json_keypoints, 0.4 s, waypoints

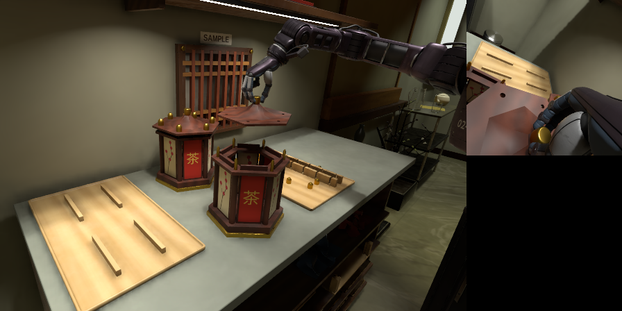R 540 -256 309, 0 0 -100, 98 20 0, 14, tips 12 24 104, 20 50 105, 5 52 105, -8 36 47, -18 35 43. Base. Camera 619 519 446, -3 -93 -37, -100 1 6
{"arm": {"points": [540.1, -256.2, 428.9, 523.0, -259.5, 308.9, 556.7, -252.6, 308.9], "thumb": [12.3, 24.0, 104.1], "index": [20.0, 49.9, 105.0], "middle": [4.6, 52.0, 104.8], "ring": [-8.3, 36.3, 47.2], "little": [-18.3, 35.0, 42.7]}, "base": [0.0, 0.0, 0.000]}

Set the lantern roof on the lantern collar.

{"arm": {"points": [549.4, -182.6, 420.2, 542.3, -188.4, 300.1, 557.6, -175.5, 300.3], "thumb": [14.4, 38.9, 99.3], "index": [18.0, 40.0, 102.0], "middle": [4.6, 44.0, 101.9], "ring": [-8.4, 35.6, 46.9], "little": [-18.1, 35.0, 42.7]}, "base": [0.1, 0.1, 0.000]}
